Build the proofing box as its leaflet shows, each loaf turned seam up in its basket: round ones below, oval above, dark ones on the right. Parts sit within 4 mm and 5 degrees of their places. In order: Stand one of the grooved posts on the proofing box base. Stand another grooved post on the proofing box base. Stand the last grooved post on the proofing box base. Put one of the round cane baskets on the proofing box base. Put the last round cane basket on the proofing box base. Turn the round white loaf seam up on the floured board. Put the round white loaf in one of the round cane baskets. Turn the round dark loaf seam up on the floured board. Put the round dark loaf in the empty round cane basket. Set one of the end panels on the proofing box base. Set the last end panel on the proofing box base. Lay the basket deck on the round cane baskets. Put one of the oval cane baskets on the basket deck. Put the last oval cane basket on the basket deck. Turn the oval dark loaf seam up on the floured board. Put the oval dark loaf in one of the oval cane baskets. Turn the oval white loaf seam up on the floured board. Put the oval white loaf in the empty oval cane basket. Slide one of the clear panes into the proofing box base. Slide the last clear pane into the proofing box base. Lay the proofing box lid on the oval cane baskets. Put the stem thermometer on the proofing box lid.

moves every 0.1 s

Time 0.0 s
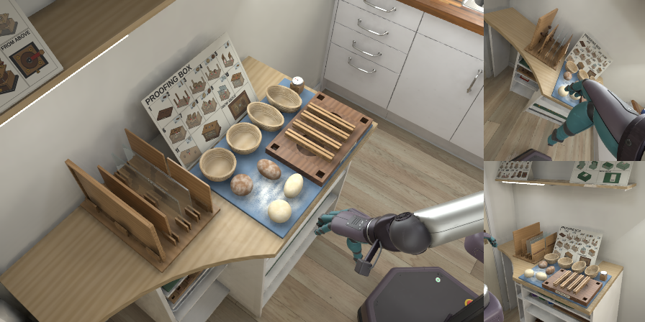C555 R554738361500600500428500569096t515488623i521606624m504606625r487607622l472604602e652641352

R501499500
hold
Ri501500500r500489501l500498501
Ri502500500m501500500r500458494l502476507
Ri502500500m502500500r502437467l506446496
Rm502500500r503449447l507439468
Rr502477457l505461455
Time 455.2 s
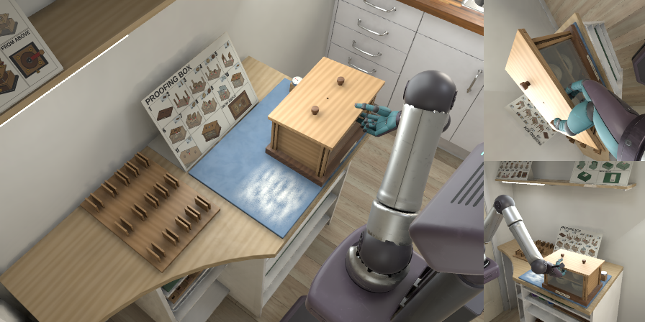C555 R587755481408496539507596526042t515520624i525577625m508577625r490540566l478539560e594663411

R500504502497503502500i502526498m501512502
R500505502497504502500
R500505502497504502500i501526497
R499505501497504502500i501526497m500510502
R498504501496503502500i501525497m499506501
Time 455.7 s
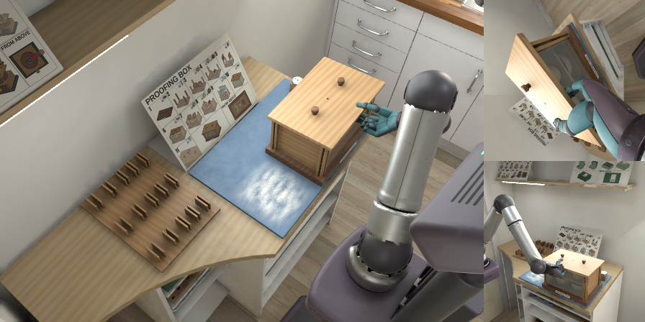C555 R588755482410495543505597523047t515520624i524581625m508582626r490540566l478539560e594662410

R497505501496503502500i501524497m499505501
R497505500496503502500i501524497m499504501
R497505500496503502500m499503501
R497504499496503502500m499502500
R497504499497503502500m499501500
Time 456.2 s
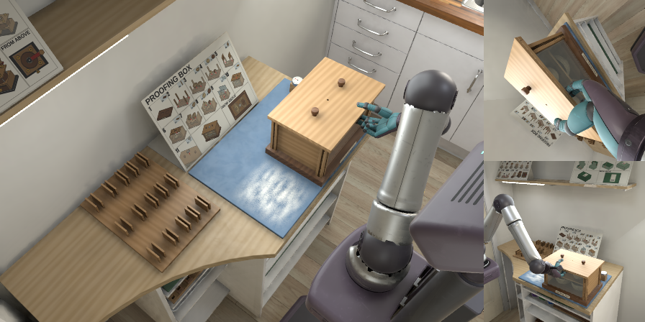C555 R588756481412495548504598518057t515519624i524598624m506585627r490540566l478539560e594662410

R497500500498503503500i500507499m500493499
R498499500498502503500i500491502m500491499
R498498499498502503500i499477503m500490499
R498498499498503503500i499474503m500492499
R497497499498503503500i499473501m500492499
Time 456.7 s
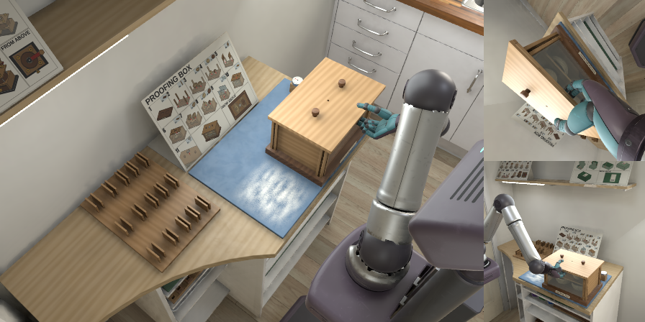C555 R589756481415494552502599514050t515519624i524590625m506578626r490540566l478539560e593661410

R497497499498503503500i499479499
R497498499498502503500i499485498
R499498498498502503500
R500499497497503503500m500501500
R501498497497503502500i500498500m500502500
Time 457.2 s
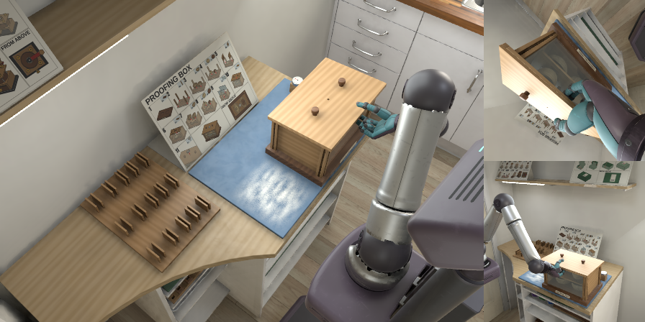C555 R588756482417493555498599510037t515520624i523572624m506572625r490540566l478539560e593661409

R501498497497503502500i500499500
R501498498498503502500i500500501
R501499497498503502500i500501500m500501500
R501499497498503502500
R501499497497503502500i499500500
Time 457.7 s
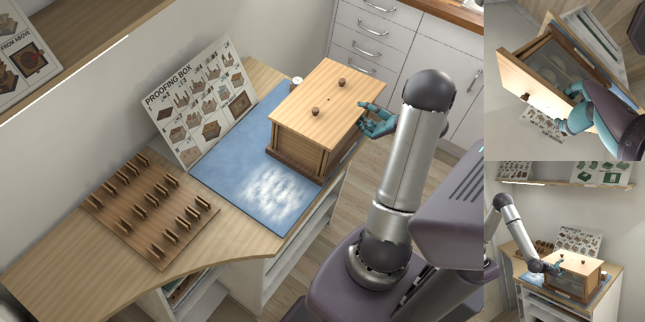C555 R588756481420493559496600507040t515520624i524576625m506575625r490540566l478539560e593660408

R501502497497503502500i499500500
R500506498
R500511498m500499500
R500514498i500499500
R502514497
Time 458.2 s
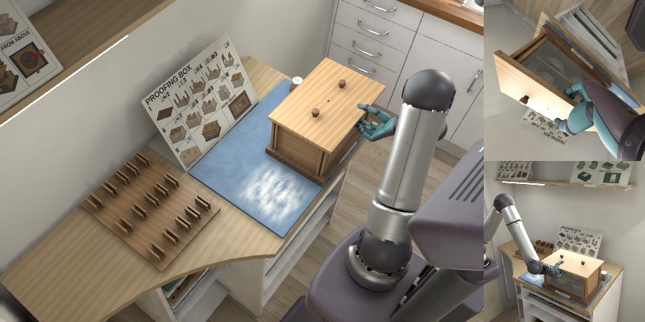C555 R588759481421493561494600504041t515520624i523577625m506575625r490540566l478539560e593662410

R505512494
R510509490i500499500
R516504485i500498500
R516496485
R511486490
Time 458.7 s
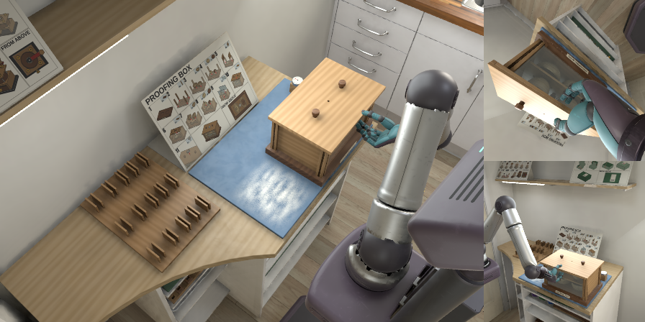C555 R593762477422493562494600504040t515520624i523575625m506574625r490540566l478539560e596663411

R503483497
R496486502
R493493504
hold
hold
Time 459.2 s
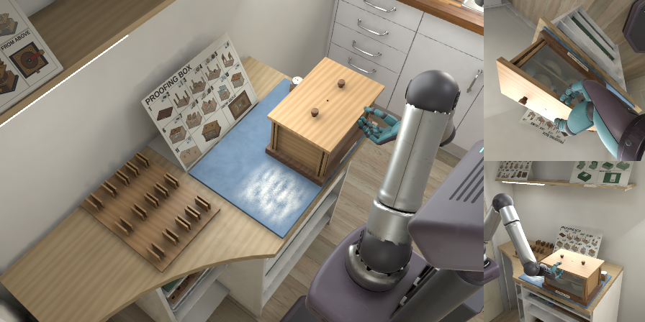C555 R593757478421493561494600504040t515520624i523574625m506574625r490540566l478539560e595661409

Ri501500500
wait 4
R499500500
hold
hold
R505500495
R511500490
R515500487
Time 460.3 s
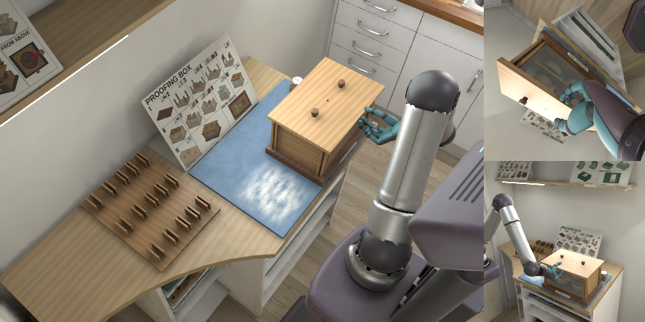C555 R594758477421493561494600504040t515519624i524574625m506574625r490540566l478539560e595661409

R514500487
R510499491
hold
hold
hold
